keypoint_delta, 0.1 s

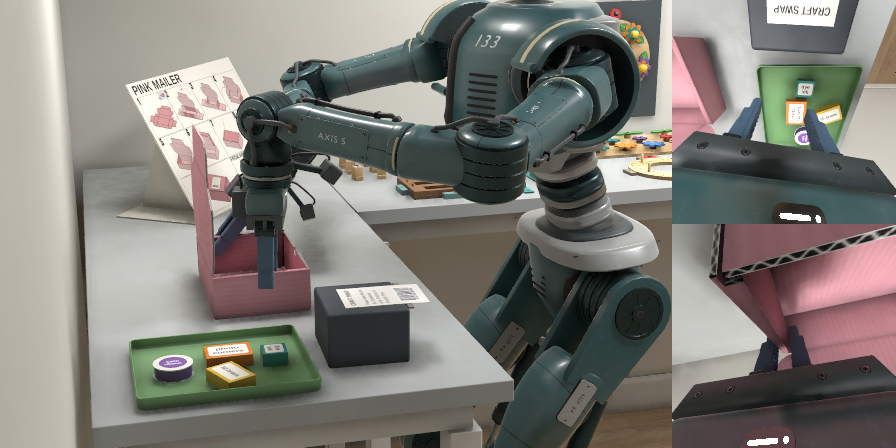R -204 532 1763, -63 76 -15, 24 0 -97, 16. L -100 466 1422, -3 100 2, -1 2 -100, 60. Base. Camera 1384, -1 27 96, 100 2 0

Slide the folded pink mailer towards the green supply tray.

R529459511498501511508502483 L493505473481500504509500501 B500500500
